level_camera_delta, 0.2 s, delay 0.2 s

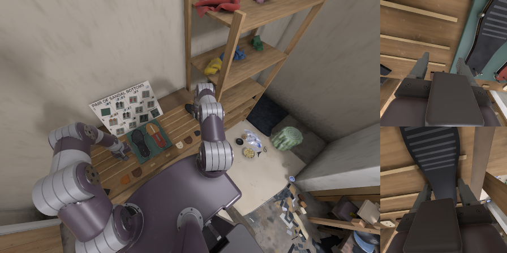R 67 878 635, 0 100 0, 82 0 57, 68. L -415 837 267, 0 100 0, 82 0 57, 70. Base. Camera 910, 1 86 51, 100 -1 0

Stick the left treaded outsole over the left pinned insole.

R499500500500500500454 L500500500 B500500500
